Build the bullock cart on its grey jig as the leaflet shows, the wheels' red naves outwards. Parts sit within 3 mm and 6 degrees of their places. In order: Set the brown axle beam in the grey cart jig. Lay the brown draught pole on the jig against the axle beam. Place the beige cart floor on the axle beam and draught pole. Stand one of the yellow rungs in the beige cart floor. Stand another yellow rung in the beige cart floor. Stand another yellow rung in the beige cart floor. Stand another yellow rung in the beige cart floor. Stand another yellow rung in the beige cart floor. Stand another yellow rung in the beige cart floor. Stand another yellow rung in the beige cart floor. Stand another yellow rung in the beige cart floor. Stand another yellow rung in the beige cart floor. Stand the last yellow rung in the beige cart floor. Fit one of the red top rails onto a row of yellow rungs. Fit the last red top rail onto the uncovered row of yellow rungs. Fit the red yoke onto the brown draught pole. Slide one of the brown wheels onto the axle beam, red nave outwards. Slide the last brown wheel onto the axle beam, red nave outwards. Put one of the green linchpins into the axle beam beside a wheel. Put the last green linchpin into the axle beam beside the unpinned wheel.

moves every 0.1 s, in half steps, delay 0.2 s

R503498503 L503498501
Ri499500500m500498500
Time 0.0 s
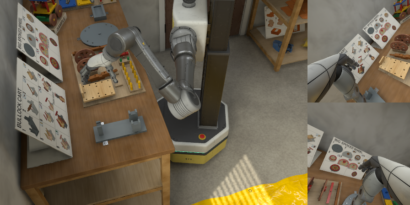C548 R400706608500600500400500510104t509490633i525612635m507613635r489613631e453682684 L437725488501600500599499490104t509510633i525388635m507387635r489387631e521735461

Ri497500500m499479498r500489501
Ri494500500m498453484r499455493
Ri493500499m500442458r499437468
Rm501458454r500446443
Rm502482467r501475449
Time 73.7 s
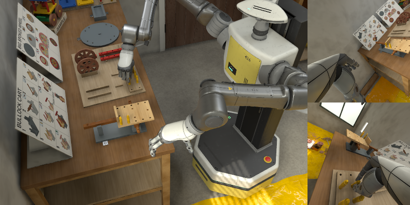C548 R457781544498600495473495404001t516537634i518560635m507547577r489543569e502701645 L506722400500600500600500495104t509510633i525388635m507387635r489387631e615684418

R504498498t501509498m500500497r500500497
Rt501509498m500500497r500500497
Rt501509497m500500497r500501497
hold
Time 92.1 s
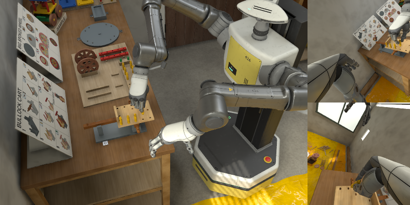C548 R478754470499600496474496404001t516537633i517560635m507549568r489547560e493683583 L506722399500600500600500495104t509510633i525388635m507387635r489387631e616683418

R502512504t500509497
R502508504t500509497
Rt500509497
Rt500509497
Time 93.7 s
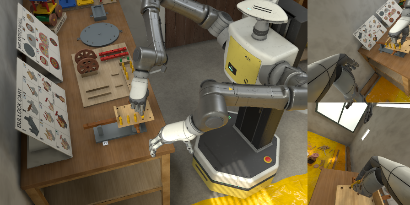C548 R477758470499600495474495404001t516537634i517560635m507549568r489547560e492685583 L506722399500600500600500495104t509510633i525388635m507387635r489387631e616684418

R501512502t500509497
R501514502t500509497e499504492
R501514502t500509497
R503510503t500509497
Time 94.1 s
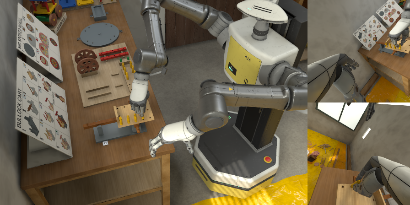C548 R477761470498600497474497404001t516537634i517560635m507549568r489547560e492685582 L506722399500600500600500495104t509510633i525388635m507387635r489387631e616684418

Rt500509497
Rt500509497
Rt500509497
Rt500509497
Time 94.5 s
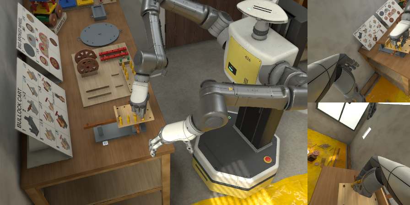C548 R478762470498600497474497404001t516537634i517560635m507549568r489547560e492685581 L506722399500600500600500495104t509510633i525388635m507387635r489387631e616683418

Rt500505499i501496499
Rt500500501i500499500
Rt500499500i500501500
hold
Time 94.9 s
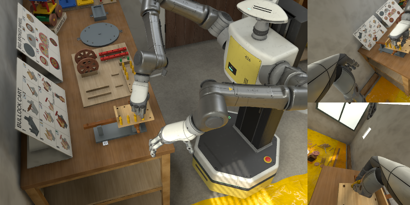C548 R477762470498600497474497404002t516537634i518561635m507549568r489547560e492685581 L506722399500600500600500495104t509510633i525388635m507387635r489387631e616683418

Rt500499499i500501499
Ri500501500
Rt499495500i499506500m500500501
Ri499507500m500500502r500498505
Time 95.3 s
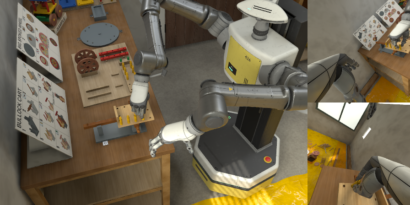C548 R477762470498600497474497404004t516535633i517562635m507549568r489547560e492685581 L506722399500600500600500495104t509510633i525388635m507387635r489387631e616684418

Ri499506500m500499508
Rm500499505r500499506
R501492502m499499507r500499506
R501480502m499500506r500499505
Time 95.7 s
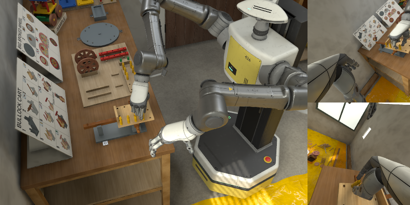C548 R477762470498600497474497404012t515531634i516570635m507547574r489545565e492685581 L506722399500600500600500495104t509510633i525388635m507387635r489387631e616683418

R500462509r500498504
R496446521r500499502
R490438546
R480434579m500500501e509482575
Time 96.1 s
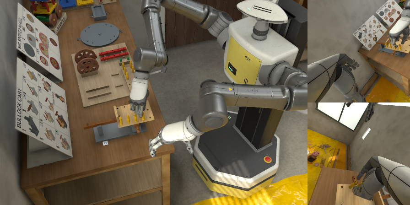C548 R477755472498600497474497404012t515531634i516570635m506547579r489543571e493683584 L506722399500600500600500495104t509510633i525388635m507387635r489387631e616683418

R472442604e511488598
R469456621499500498500e510502611
R466472629e510514616
R465486632e513522612
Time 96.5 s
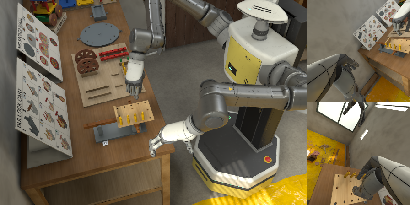C548 R472744491498600496474496404012t515530634i516570635m507547580r489543571e496680604 L506722400500600500600500495104t509510633i525388635m507387635r489387631e616684418

R465498632e518528608
R466510631500500500500e520536605
R466522629e524540599
R467536627e525544590
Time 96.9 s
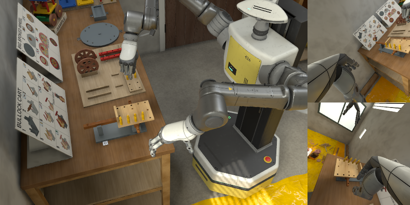C548 R464743518498600495474494404012t515530634i516570635m507547580r489543571e500686629 L506722400500600500600500495104t509510633i525388635m507387635r489387631e616684418

R469552621e524546579
R471570612e524546568
R475586592501500497500e517540549
R483598569
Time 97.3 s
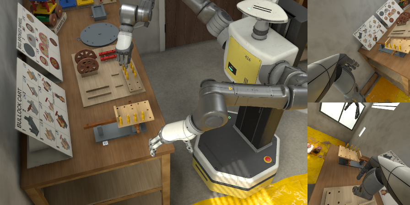C548 R457753544498600495474494404012t515530634i516570635m507547580r489543571e506696647 L506722400500600500600500495104t509510633i525388635m507387635r489387631e615684418

R489594544
R495578524
R500558509
R503540503
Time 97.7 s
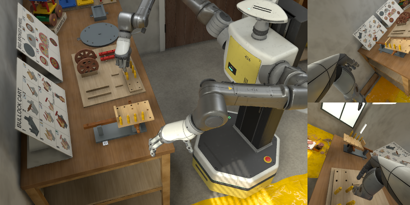C548 R454773554499600495474495404012t515530634i516570635m507547580r489543571e507702652 L506722400500600500600500495104t509510633i525388635m507387635r489387631e615684418

R503528501
R503518501
R503512501
hold
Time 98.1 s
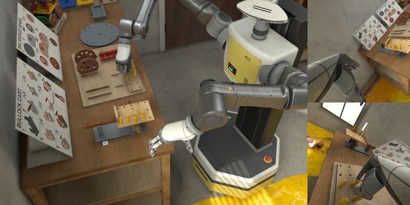C548 R454780555499600495474495404012t515530634i516570635m507547580r489543571e506704652 L506722400500600500600500495104t509510633i525388635m507387635r489387631e615684418

hold
hold
hold
R502498499
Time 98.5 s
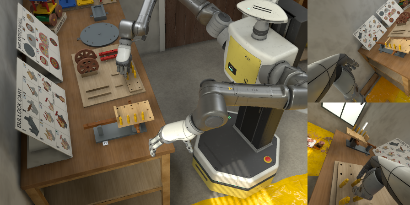C548 R454781555499600495474495404012t515530634i516570635m507547580r489543571e506704652 L506722400500600500600500495104t509510633i525388635m507387635r489387631e615684418

R503498497
hold
hold
hold
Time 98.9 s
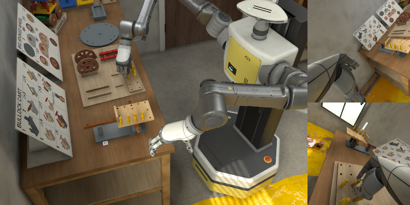C548 R454781554499600495474495404012t515530634i516570635m507547580r489543571e505704652 L506722400500600500600500495104t509510633i525388635m507387635r489387631e615684418

R502496499t500502500i500497500
Rt500503500i500496500
R502498499i500496500
Rt500503500i500496500
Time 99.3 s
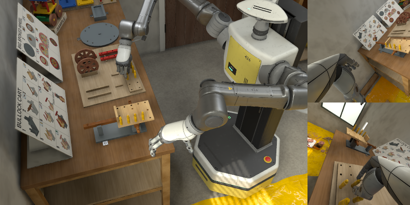C548 R454780554499600495474495404009t516532634i517568635m507547580r489543571e505704652 L506722400500600500600500495104t509510633i525388635m507387635r489387631e615684418

Ri500496500
Rt500503500i500495500
Rt500503501i500495500
Ri501495500
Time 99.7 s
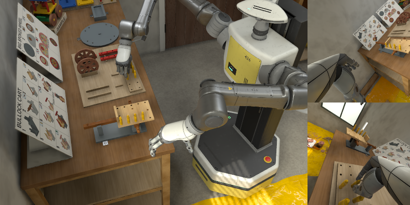C548 R454781554499600495474495404004t516535634i517563636m507547580r489543571e505704652 L506722400500600500600500495104t509510633i525388635m507387635r489387631e615684418

Rt500501500i500498499
Rt500505498i501495498m500500499r500500499
Rt501510496i502491496m500500496r500500497
Rt501510497
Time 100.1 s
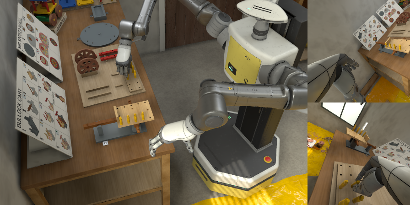C548 R454780554499600495474495404002t516535635i517561635m507547580r489543571e505704652 L506722400500600500600500495104t509510633i525388635m507387635r489387631e615684418

Rt501510497i502491497m500500497r500500497
Rt501509497i501491497m500500497r500500497
Rt501509497m500500497r500500497
Rt501509497m500500497r500500497
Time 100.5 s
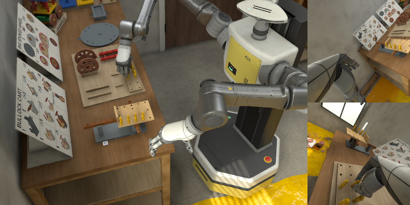C548 R454781554499600495474495404001t516537634i518560635m507547576r489543567e505704652 L506722400500600500600500495104t509510633i525388635m507387635r489387631e615684418

Rt501509497m500500497r500501497
hold
Rm500500497r500501497
hold
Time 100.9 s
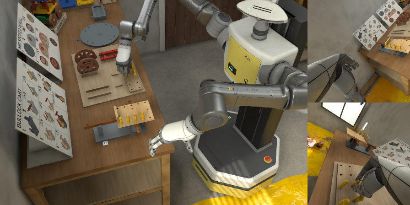C548 R454781554499600495474495404001t516537634i518560635m507548572r489544563e505704652 L506722400500600500600500495104t509510633i525388635m507387635r489387631e615684418

Rt501509498m500500497r500501498
R502492499
R503480501t501510498m500501498r500502499
R503468501
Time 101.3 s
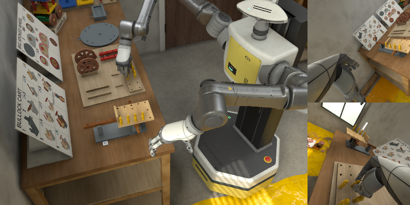C548 R454780554499600495474495404001t516536634i518560635m507548569r489545561e505704652 L506722400500600500600500495104t509510633i525388635m507387635r489387631e615684418

R503458501e505486498
R505450491e504482494
R511446475e496482486
R521444449e485480472
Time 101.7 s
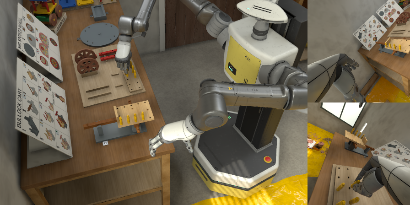C548 R455772553499600495474495404002t516537634i518560635m507549568r489547560e507702652 L506722400500600500600500495104t509510633i525388635m507387635r489387631e615684418

R532444420e476470451
R540448399e469464435
R544456388e465462421
R546462383e465462412
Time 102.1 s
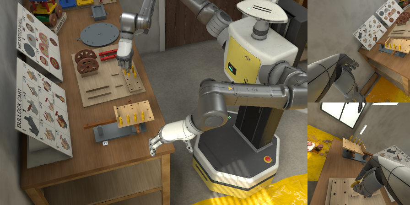C548 R460761538499600495474495404002t516537634i518560635m507549568r489547560e503696644 L506722400500600500600500495104t509510633i525388635m507387635r489387631e615684418

R548468382e468464405
R548472382e473466400
R548476382e475470395
R547478380e480472391
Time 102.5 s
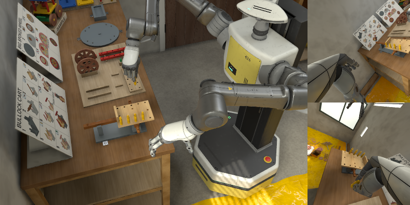C548 R470754513499600496474496404002t516537634i518560635m507549568r489547560e497688624 L506722400500600500600500495104t509510633i525388635m507387635r489387631e615684418

R547482380e486478386
R546490383e491484386
R545496390e495490391
R536504409
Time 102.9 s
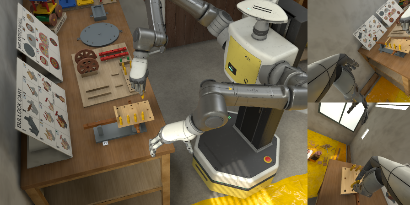C548 R479751487499600496474496404002t516537634i518560635m507549568r489547560e494682601 L506722399500600500600500495104t509510633i525388635m507387635r489387631e616684418

R525514438
R514520467
R504524489
R501520502
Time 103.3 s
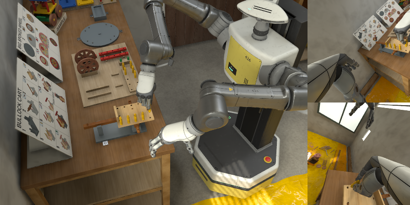C548 R485754472499600496474496404002t516537634i518560635m507549568r489547560e494682586 L506722399500600500600500495104t509510633i525388635m507387635r489387631e616684418

R502516504
R502510504
hold
R499500503
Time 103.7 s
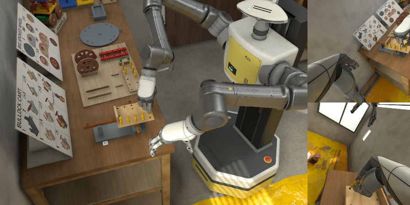C548 R485757472499600495474495404002t516537634i518560635m507549568r489547560e492684585 L506722400500600500600500495104t509510633i525388635m507387635r489387631e616684418

hold
hold
hold
Rt502510497i501492498
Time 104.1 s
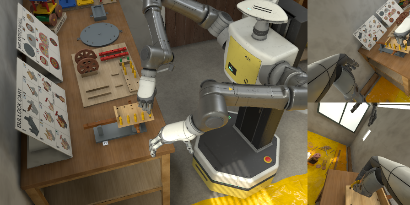C548 R485757472499600495474495404002t516537634i518560635m507549568r489547560e492684585 L506722399500600500600500495104t509510633i525388635m507387635r489387631e616684418

R501498506
hold
hold
hold
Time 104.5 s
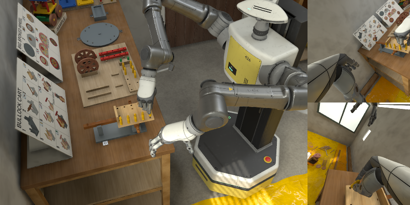C548 R485757473499600495474495404001t516537634i517561636m507549568r489547560e492684586 L506722399500600500600500495104t509510633i525388635m507387635r489387631e616684418

R499498503495500498500
R497498503492500497500
R498502505
R502508504
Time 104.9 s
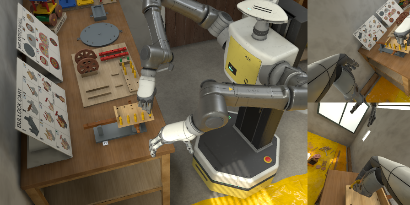C548 R485757472500600493474493404001t516537634i517561636m507549568r489547560e491686587 L506722399500600500600500495104t509510633i525388635m507387635r489387631e616684418

R503512501e497506493
R503514501e497506493
R501514502e496508495
R502514504
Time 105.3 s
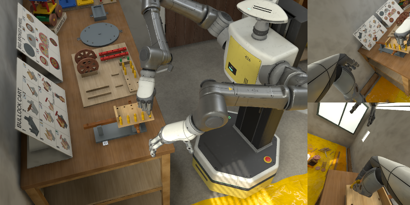C548 R485760472500600492474492404001t516537634i517561636m507549568r489547560e491687587 L506722399500600500600500495104t509510633i525388635m507387635r489387631e616683418

hold
hold
hold
hold
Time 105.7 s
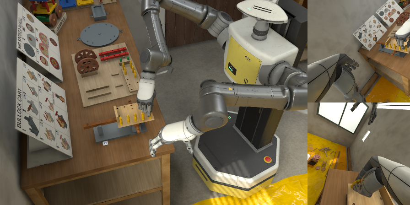C548 R485762473500600492474492404001t516537634i517561636m507549568r489547560e490688587 L506722399500600500600500495104t509510633i525388635m507387635r489387631e616684418

Rt501504499i501495499
Rt500499500i500499500
Ri500501500
hold
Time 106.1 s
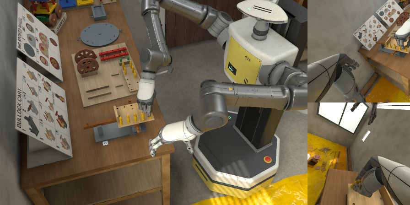C548 R485762473500600492474492404002t516537634i517561636m507549568r489547560e490688587 L506722399500600500600500495104t509510633i525388635m507387635r489387631e616684418

Rt500499500i500501500
Ri500501500
Rt499495500i499506500m500500501
Rt499494500i499508499m500501504r500498505
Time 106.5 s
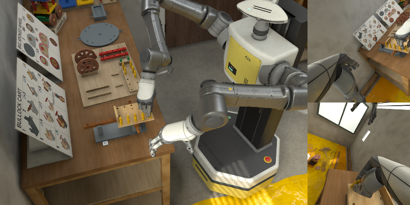C548 R485762473500600492474492404004t516535634i517563636m507549568r489547560e490688587 L506722399500600500600500495104t509510633i525388635m507387635r489387631e616684418

Rm500499507
Rt500498500m500499504r500499506
Rt500501500m500498507r500499506
Rm500498504r500499505
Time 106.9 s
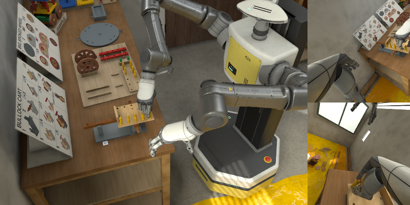C548 R485762473500600492474492404013t515530634i517570635m507548574r489545565e490688587 L506722399500600500600500495104t509510633i525388635m507387635r489387631e616684418

R501492502m500499504r500499504
R501480502m500500502
R500464509m500501502
R497450519
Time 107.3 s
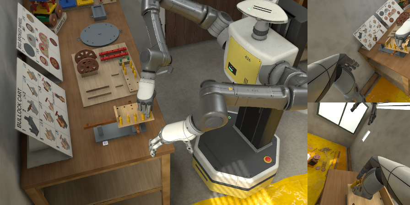C548 R485760472500600492474492404012t515531634i517571635m507546578r489544571e491687587 L506722399500600500600500495104t509510633i525388635m507387635r489387631e616684418

R493446543
R484446573e516478570
R477456600e517486591
R473470617502500499500e517500606
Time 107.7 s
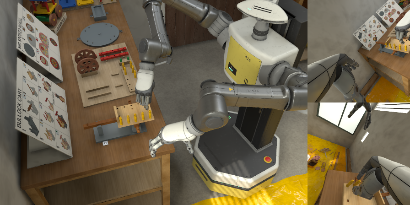C548 R483750481500600492474492404012t515531634i517571635m507547580r489544571e494682597 L506722399500600500600500495104t509510633i525388635m507387635r489387631e616684418

R471486627e517514611
R469496628e519522612
R471506627504500500500e521528607
R471516627e526534602
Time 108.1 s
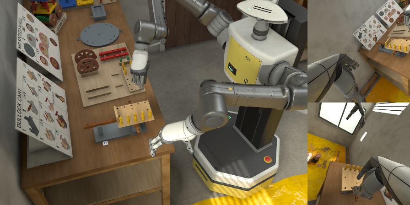C548 R477746506500600491474492404012t515531634i517571635m507547580r489544571e498684621 L506722400500600500600500495104t509510633i525388635m507387635r489387631e616684418

R472526624e530538596
R471534622504500500500e534542590
R472546620e535544583
R474556614e535544574
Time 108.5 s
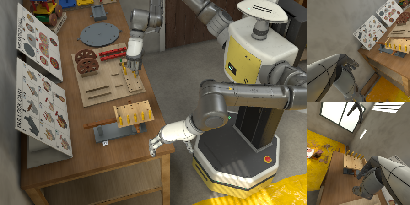C548 R470751532499600493474493404012t515531634i517571635m507547580r489544571e505692643 L506722400500600500600500495104t509510633i525388635m507387635r489387631e615684418

R478568602503500501500
R481582585
R487582558
R495572533
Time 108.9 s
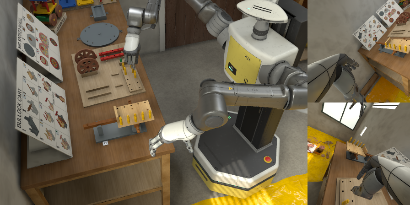C548 R465765553499600494474493404012t515531634i517571635m507547580r489544571e512701657 L506722400500600500600500495104t509510633i525388635m507387635r489387631e615684418

R499554513
R502538504
R503528501
R503520501
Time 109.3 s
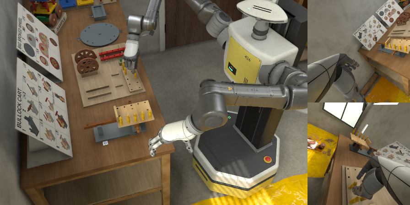C548 R464778558499600494474494404012t515531634i517571635m507547580r489544571e512704659 L506722400500600500600500495104t509510633i525388635m507387635r489387631e615684418

R503512501
R502504499
hold
hold
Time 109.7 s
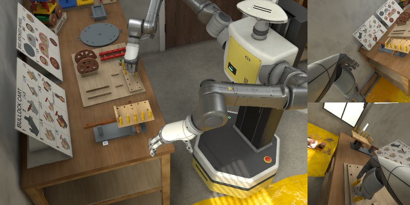C548 R464781558499600494474494404012t515531634i517571635m507547580r489544571e511705658 L506722400500600500600500495104t509510633i525388635m507387635r489387631e615684418

hold
hold
hold
R504498498
